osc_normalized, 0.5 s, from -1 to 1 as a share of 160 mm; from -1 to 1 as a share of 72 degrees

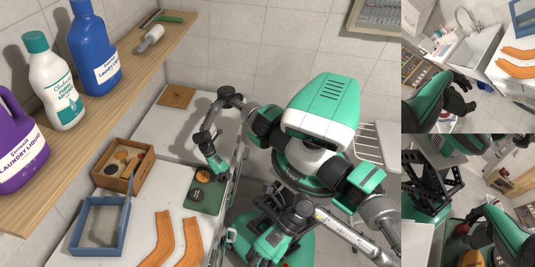R 278 -252 34, 1 0 -100, -16 99 0, 21, tips 14 29 124, 23 65 125, 7 64 125, -10 41 59, -22 41 53. L 491 135 223, 10 -1 -100, -100 -1 -10, 29, tips 15 -25 125, 23 -69 125, 6 -69 125, -10 -40 67, -21 -39 59. Base. Camera 819 273 1043, -45 -56 -70, -78 63 0

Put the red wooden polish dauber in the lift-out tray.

[0.005, 0.007, 0.024, 0.000, 0.000, 0.000, 0.94, 0.003, 0.006, -0.001, -0.001, -0.011, -0.007, 0.000, -0.011, -0.001, 0.000, 0.000, 0.000, -0.003, 0.001, -0.008, 0.000, 0.000, 0.000, 0.000, 0.000, 0.000, 0.40, 0.000, 0.000, 0.000, 0.000, 0.000, 0.000, 0.000, 0.000, 0.000, 0.000, 0.000, 0.000, 0.000, 0.000, 0.000, 0.000, 0.000, 0.000]
